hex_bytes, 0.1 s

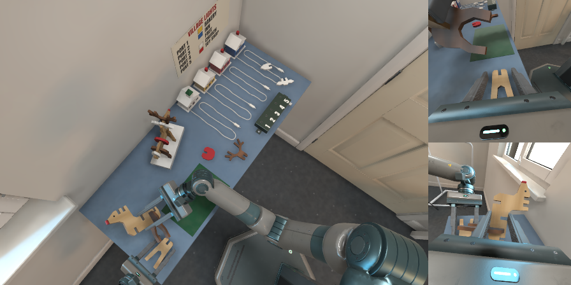R -239 953 10, -79 40 -46, -54 -12 83, 47. L -189 1100 -85, 52 58 63, 77 0 -64, 68. Base. Camera 1119, 1 95 30, 100 -1 0

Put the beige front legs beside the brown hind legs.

800800800800800800B628008008008008008007E4800800800
